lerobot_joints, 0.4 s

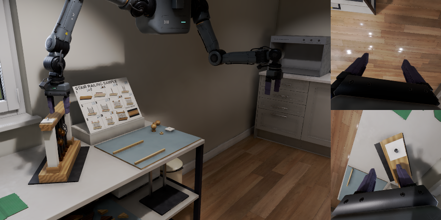R joints -36 111 -61 88 8 19 -32, 101 -725 322, 0 0 -100, -71 -70 0, 57. L joints 22 4 8 80 2 -102 -11, 550 331 326, 0 0 -100, 0 100 0, 94. Torso joints 749. Camera 1301 -1176 698, -71 64 -30, 67 74 0
{"right_j1.pos": -35.8, "right_j2.pos": 110.8, "right_j3.pos": -60.5, "right_j4.pos": 87.7, "right_j5.pos": 8.4, "right_j6.pos": 18.7, "right_j7.pos": -31.9, "right_grip.pos": 61, "left_j1.pos": 22.0, "left_j2.pos": 3.8, "left_j3.pos": 8.1, "left_j4.pos": 79.6, "left_j5.pos": 2.3, "left_j6.pos": -101.9, "left_j7.pos": -11.1, "left_grip.pos": 100, "t1.pos": 749.0}

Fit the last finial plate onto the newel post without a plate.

{"right_j1.pos": -32.9, "right_j2.pos": 111.5, "right_j3.pos": -60.6, "right_j4.pos": 105.1, "right_j5.pos": 5.1, "right_j6.pos": 2.7, "right_j7.pos": -16.6, "right_grip.pos": 64, "left_j1.pos": 21.9, "left_j2.pos": 3.8, "left_j3.pos": 8.1, "left_j4.pos": 79.5, "left_j5.pos": 2.3, "left_j6.pos": -101.8, "left_j7.pos": -11.1, "left_grip.pos": 100, "t1.pos": 750.4}
